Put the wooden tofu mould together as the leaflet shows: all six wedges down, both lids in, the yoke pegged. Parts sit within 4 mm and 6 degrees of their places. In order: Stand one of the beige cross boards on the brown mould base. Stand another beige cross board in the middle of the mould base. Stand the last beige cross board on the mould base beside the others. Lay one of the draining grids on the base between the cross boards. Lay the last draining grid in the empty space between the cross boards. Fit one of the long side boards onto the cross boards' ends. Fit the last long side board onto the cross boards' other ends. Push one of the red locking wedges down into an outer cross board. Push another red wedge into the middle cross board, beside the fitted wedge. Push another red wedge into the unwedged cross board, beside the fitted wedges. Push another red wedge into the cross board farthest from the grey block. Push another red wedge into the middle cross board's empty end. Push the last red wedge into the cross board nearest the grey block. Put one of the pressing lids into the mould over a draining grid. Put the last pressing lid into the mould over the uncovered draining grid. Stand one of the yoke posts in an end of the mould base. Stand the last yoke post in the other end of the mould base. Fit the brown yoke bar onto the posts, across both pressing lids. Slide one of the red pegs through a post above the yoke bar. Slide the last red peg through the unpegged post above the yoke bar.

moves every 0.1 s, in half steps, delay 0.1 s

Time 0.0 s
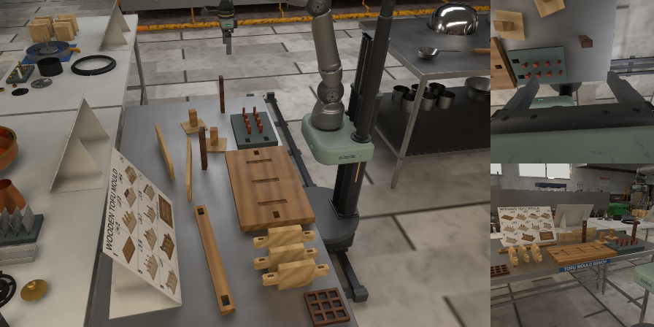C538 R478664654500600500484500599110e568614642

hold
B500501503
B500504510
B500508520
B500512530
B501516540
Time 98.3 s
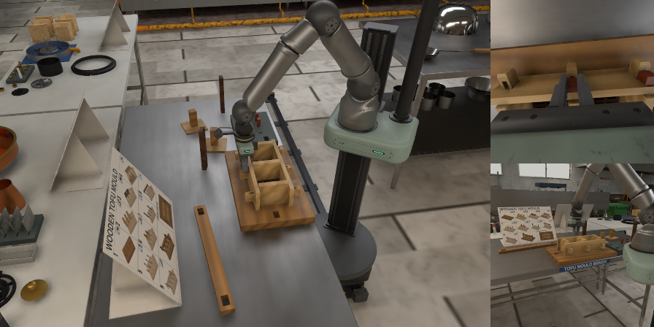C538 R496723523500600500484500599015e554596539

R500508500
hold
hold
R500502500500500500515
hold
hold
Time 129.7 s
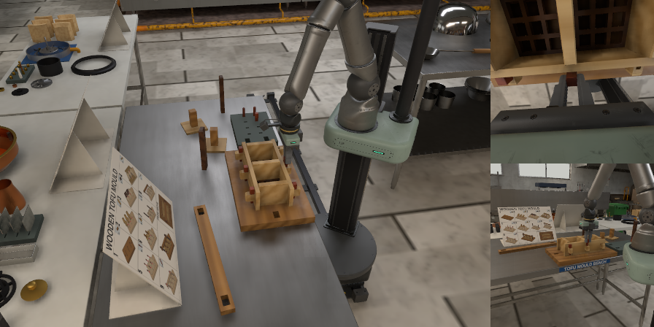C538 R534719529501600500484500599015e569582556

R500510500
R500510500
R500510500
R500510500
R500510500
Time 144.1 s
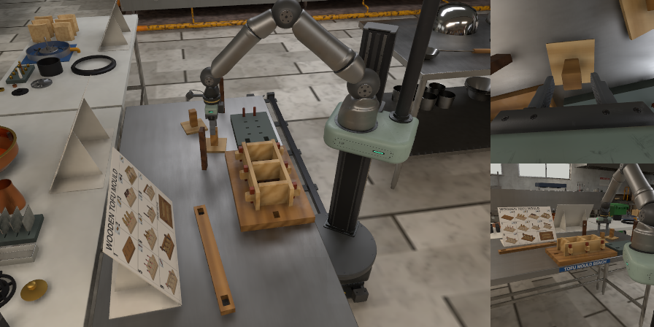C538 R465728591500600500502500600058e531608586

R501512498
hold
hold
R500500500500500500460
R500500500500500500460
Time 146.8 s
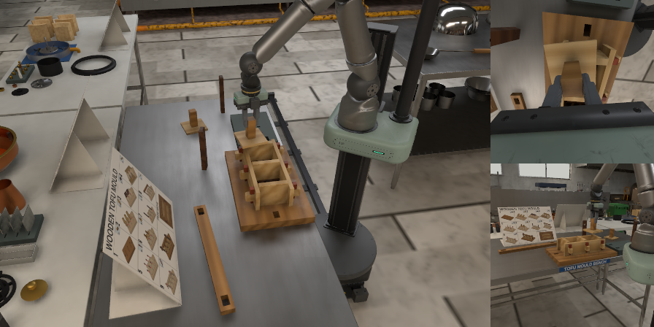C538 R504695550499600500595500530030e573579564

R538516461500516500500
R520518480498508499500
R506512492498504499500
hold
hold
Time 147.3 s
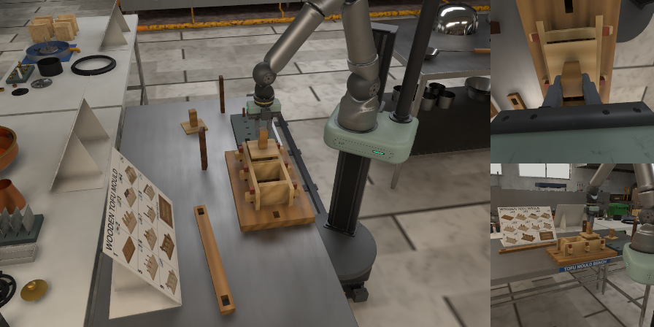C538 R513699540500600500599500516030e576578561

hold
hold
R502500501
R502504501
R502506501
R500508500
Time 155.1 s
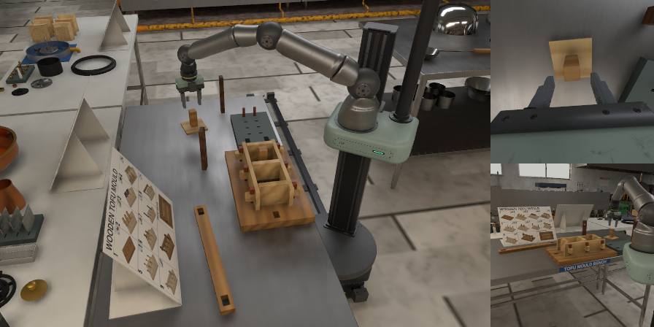C538 R439718629500600500592500540058e520630600

R500530500
R500544500
R500548500
R498538499
R500526500
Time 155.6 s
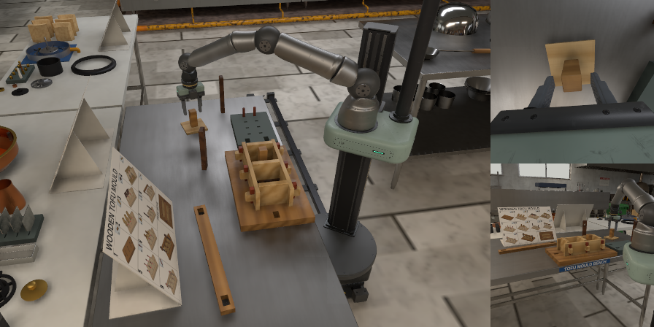C538 R439728629500600500592500540058e518635600

R500512500
R500504500
hold
R500500500500500500460
R500500500500500500460
R500500500500500500460
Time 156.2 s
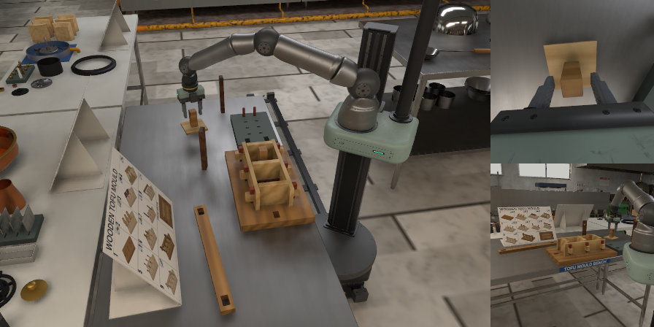C538 R439730629500600500592500540049e518637600

R500500500500500500490
R500500500500500500490
R500500500500500500490
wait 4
R501478498
R504452495500502500500
R515426477
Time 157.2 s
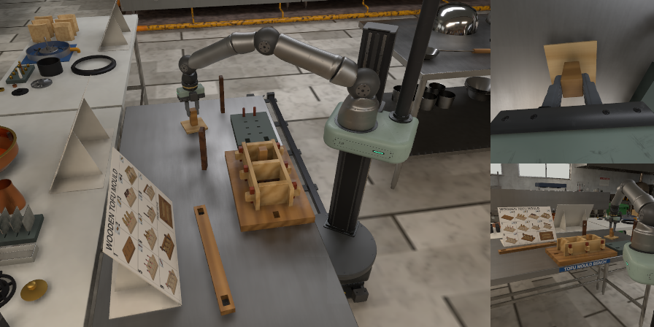C538 R439727628500600500592500540030e518636600

R529416456498502499500
R542418436500504500500
R553432422500506500500
R560446412e553414455
R559454409500504497500e554424456
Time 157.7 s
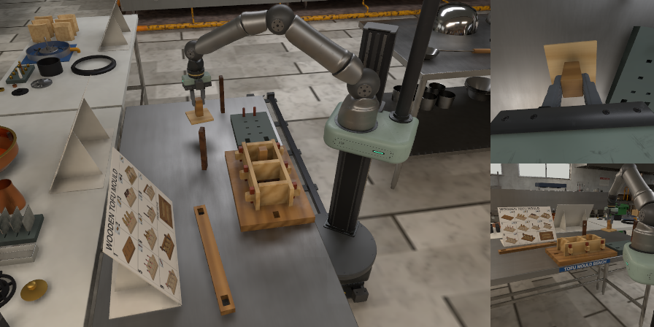C538 R450707613499600500593501536030e528613591

R561462408500506497500
R563466405500506500500
R563470405500506500500
R563472405498508499500
R563478402498508499500
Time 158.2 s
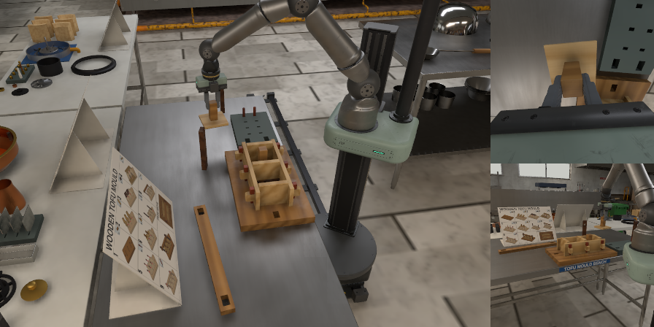C538 R467698587499600500595501532030e543595578

R564480403500506500500
R564480403501506498500
R564482403500506497500
R564484403498506499500
R563484405500506500500
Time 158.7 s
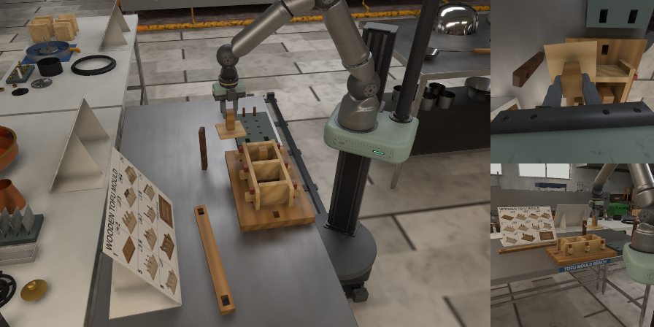C538 R485693560500600500597500525030e559585567

R564486403500506500500e546482483
R564490403500506500500e541486486
R564492403500506500500
R564496400498506499500
R564502400498504499500
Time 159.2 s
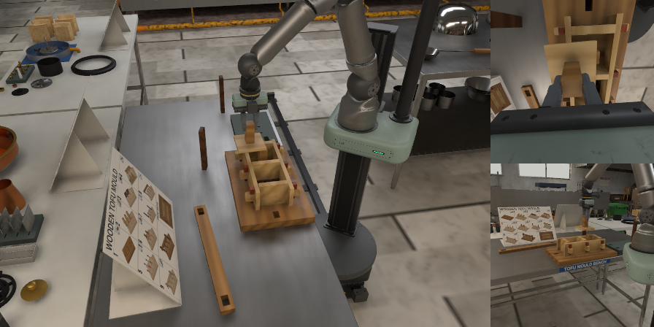C538 R503690534499600500598501520030e571580561

R563512405500504500500
R555524419500504500500
R543536437
R524536463
R509530485
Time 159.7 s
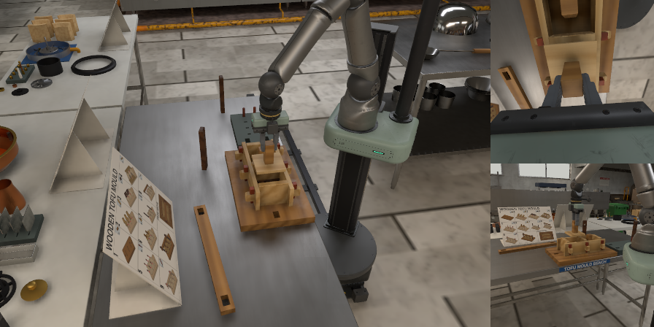C538 R517696512500600500599500517030e575580554

R502516497
R500506500
hold
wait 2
R500500500
R500502500
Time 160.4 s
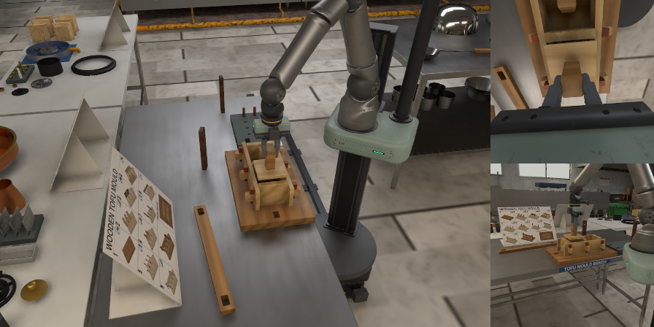C538 R518699511500600500599500517030e573581551

R500506500
R500510500
R500510500
R500510500
R500510500
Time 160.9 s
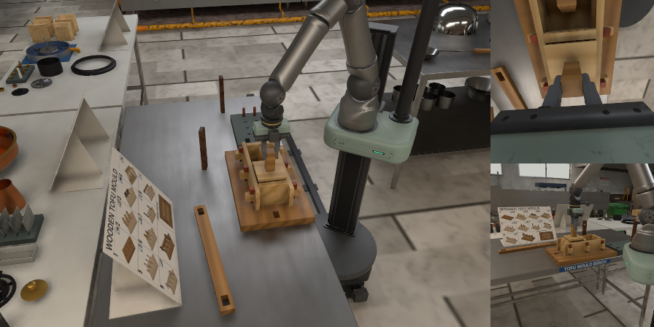C538 R518701511500600500599500517030e572582551

R500510500
R500510500
R502510501
R500508500
R500508500
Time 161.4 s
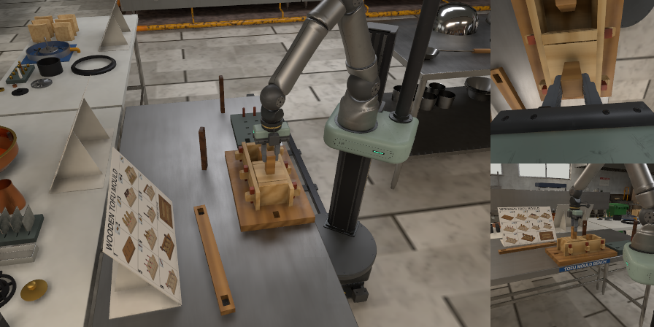C538 R518705511500600500599500517030e571583549

R500510500
R500510500
R500510500
R500510500
R500510500
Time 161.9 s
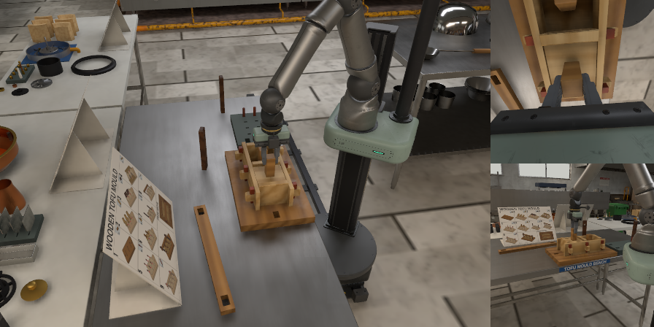C538 R518707511500600500599500517030e570584548

R500508500
R500508500
R500510500
R500510500
R500510500
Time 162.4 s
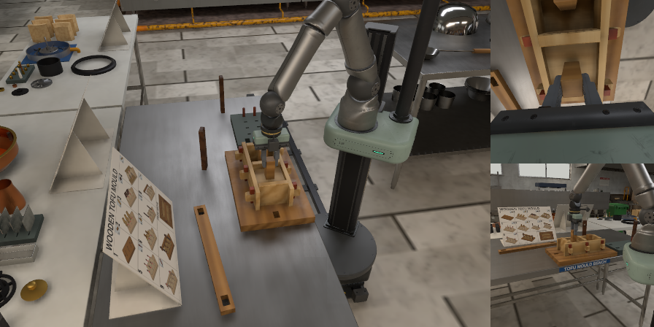C538 R518710511500600500599500517030e568585547

R500510500
R500510500
R500510500
R500510500
R500510500
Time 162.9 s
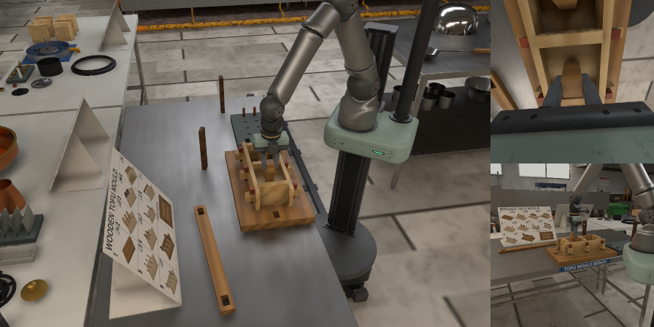C538 R518713511500600500599500517030e567586546

R502508501
R502508501
R500510500
R500510500
R500510500
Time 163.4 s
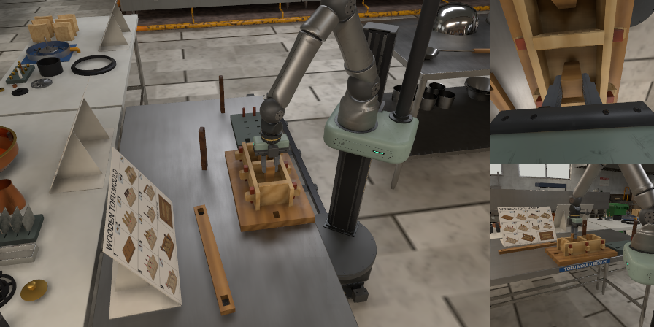C538 R518716511500600500599500517030e565587545

R500510500
R498510499
R500508500
R500508500
R500508500
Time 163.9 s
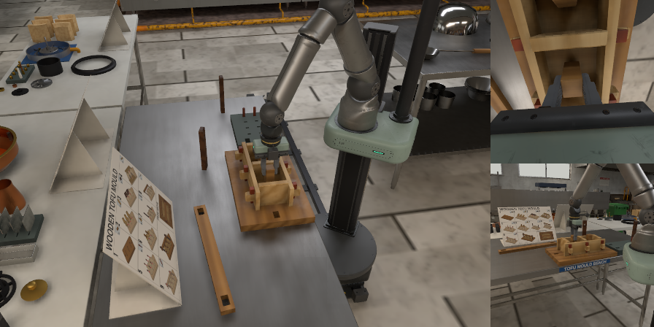C538 R518719511500600500599500517030e564589543

R500508500
Re492502504
R500500500
Re504500495
hold
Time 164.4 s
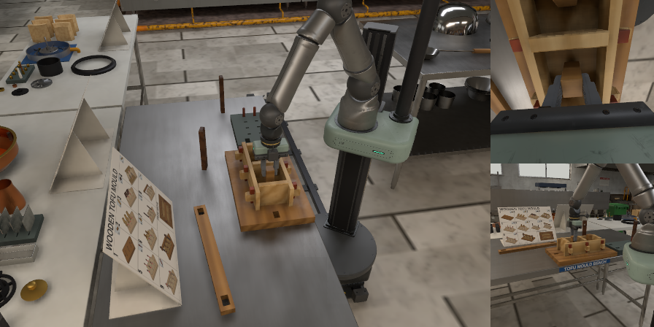C538 R518720511500600500599500517030e562589544

hold
hold
hold
R500500500500500500516
hold
hold
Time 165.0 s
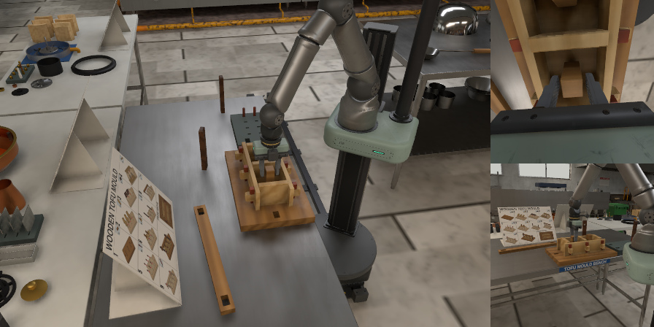C538 R518720511500600500599500517046e563589543

hold
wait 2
R502478501
R499456502
R498450503500502500500
R488456509500502500504
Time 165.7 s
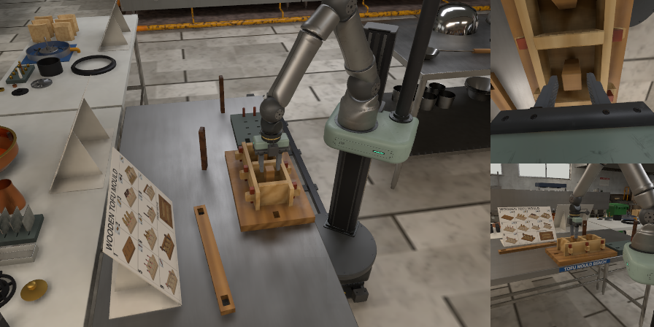C538 R518713512500600500599500516046e566587545

R466462524500504500500
R440464542500506500500
R420468555500510500500
R411470563500512500500
R409472566500514500500
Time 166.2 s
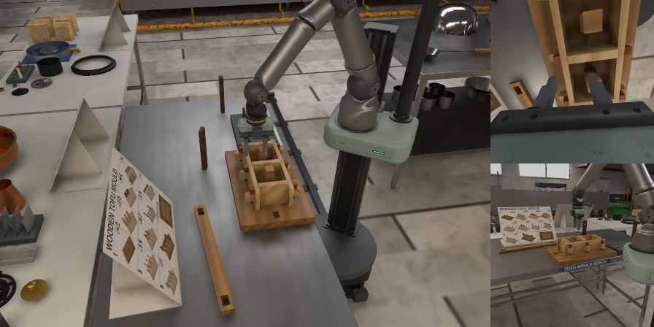C538 R503703522500600500600500510050e566585551

R406472567500516500500e459516524
R406474567500516500500
R406476567500514500500
R406478567500514500500
R407480565500514500500
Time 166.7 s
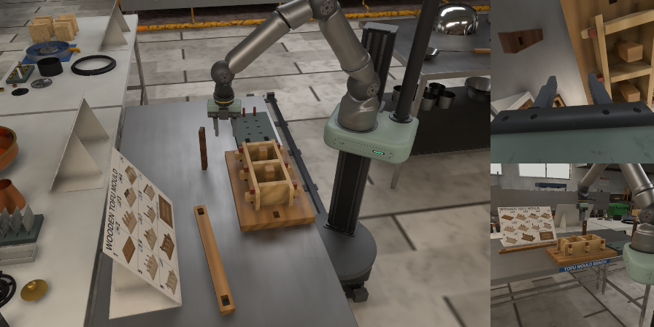C538 R477696540500600500600500496050e554590556

R414484563502512501500
R427490552500508503500
R449500537499506502500
R469506521
R485506509
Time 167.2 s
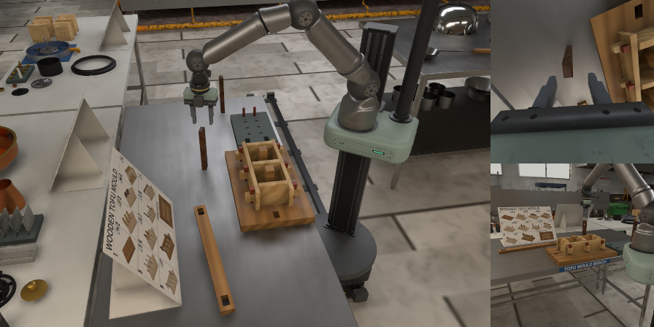C538 R458694553500600500599500487050e542598560

hold
R500500500
hold
R500504500
R500518500
R500534500500498500500
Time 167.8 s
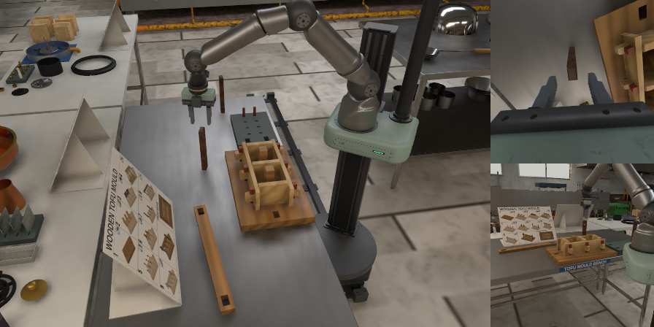C538 R457695554500600500599500487050e540600560

R500546500
R500552500e483518502
R500556500e480520503
R500552500e483520499
R501542498e487516497
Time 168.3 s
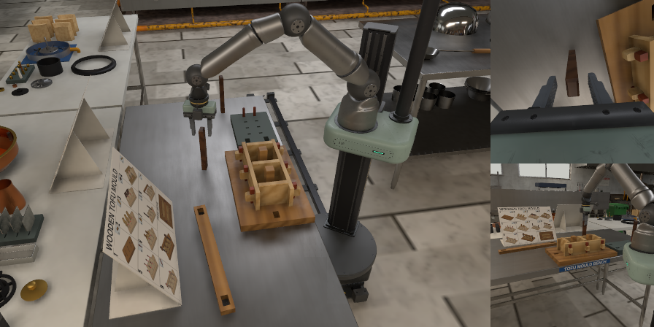C538 R457708554500600500599500488050e536604560

R500528500
R499514502
hold
hold
R500498500500500500460
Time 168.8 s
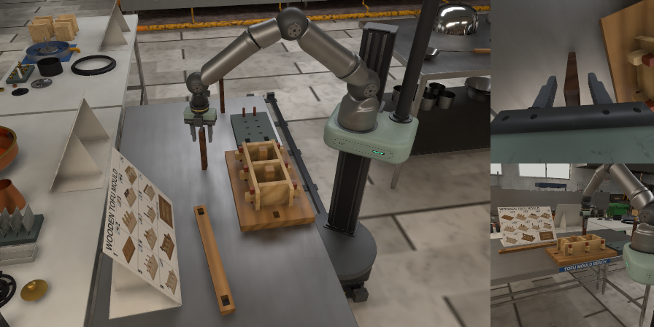C538 R457713554500600500599500488050e534607560

R500498500500500500460
R500500500500500500460
R500500500500500500483
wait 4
R501484498
R505468494
